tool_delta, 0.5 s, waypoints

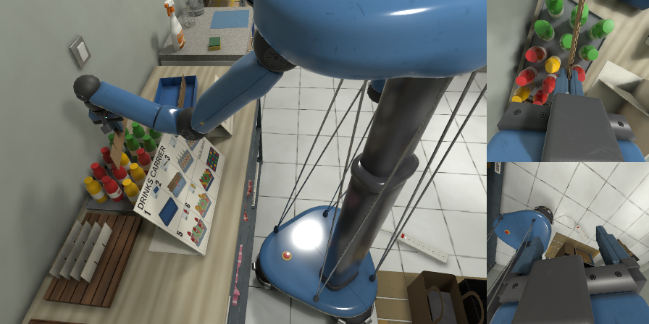R 524 835 1190, 0 100 -1, 85 1 53, 94. L -495 734 806, -4 96 27, 99 0 14, 6. Base. Camera 1761, -5 76 65, 100 7 0

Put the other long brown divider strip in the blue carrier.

R498496497499500500500 L495496500499501500494 B521489472
